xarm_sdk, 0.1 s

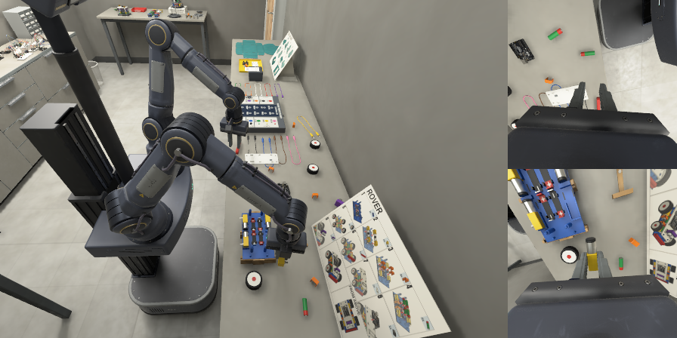R 516 -289 134, 0 0 -100, 98 -18 0, 17. L 364 194 192, 0 0 -100, -95 31 0, 26. Base. Camera 379 -607 853, 7 70 -71, 100 -5 4
right.set_servo_cartesian([515.6, -288.9, 134.0, 179.7, 0.2, 79.5])
right.set_gripper_position(135)
left.set_servo_cartesian([363.8, 193.7, 192.1, 179.9, -0.1, -108.2])
left.set_gripper_position(204)
base.move(0.0, 0.0, 0.0)

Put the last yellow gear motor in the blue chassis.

right.set_servo_cartesian([505.2, -239.7, 143.7, 180.0, 0.2, 84.1])
right.set_gripper_position(0)
left.set_servo_cartesian([364.0, 193.6, 192.1, 179.9, -0.1, -108.2])
base.move(-0.1, 0.1, 0.0)
